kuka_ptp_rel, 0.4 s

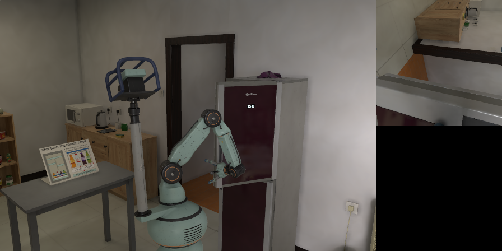R joints 112 36 126 69 85 -134, 70 -377 1036, 95 -5 -31, 24 -51 83, 142, tips 0 -82 147, 71 41 147, -71 41 147. Torso joints 290. Base. Camera -1460 849 1761, 81 -55 -21, -56 -83 0

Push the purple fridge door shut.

PTP_REL {A1 -13.61, A2 -2.29, A3 1.52, A4 14.56, A5 -4.59, A6 2.09}
